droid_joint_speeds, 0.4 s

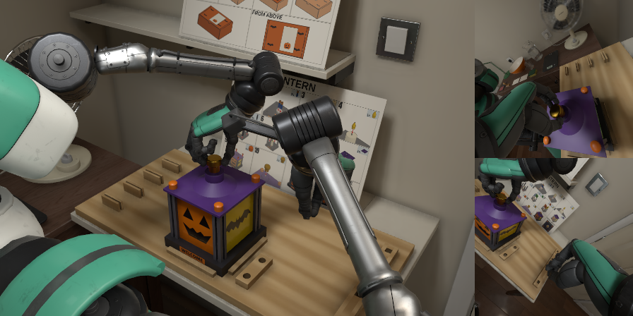R joints 101 83 -63 131 -92 83 -142, 412 -251 1116, 0 1 -100, 98 20 0, 0, tips 15 40 123, 23 47 125, 6 49 124, -10 42 61, -21 40 54. L joints 129 -13 -129 51 130 -115 158, 504 7 1067, 0 0 -100, 38 -92 0, 27, tips 15 -26 124, 24 -68 125, 6 -67 126, -10 -40 66, -21 -39 59. Torso joints 242. Base. Camera -119 -508 1556, 69 51 -52, 59 -81 0

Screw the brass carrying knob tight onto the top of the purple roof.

[0.01, -0.01, 0.00, 0.00, 0.00, 0.01, 0.01, 1.00, 0.000, 0.000, 0.000, 0.000, 0.000, 0.000, 0.000, 0.000, 0.000, 0.000, 0.000, 0.000, 0.000, 0.000, 0.000, 0.05, 0.28, 0.39, 0.56, -0.62, 0.17, -0.44, 0.90, 0.000, -0.022, -0.007, -0.002, 0.006, -0.003, 0.000, 0.014, -0.005, 0.000, 0.000, -0.005, 0.000, -0.002, -0.005, -0.002, 0.000, 0.000, 0.000]
